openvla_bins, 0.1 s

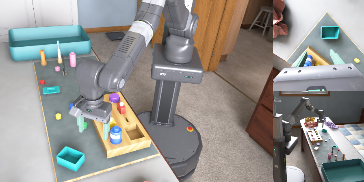R -143 135 810, -8 83 55, -94 -24 23, 79. Base. Camera 1400, 8 -83 -55

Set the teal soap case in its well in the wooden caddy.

114 138 125 128 132 130 217 128 128 128
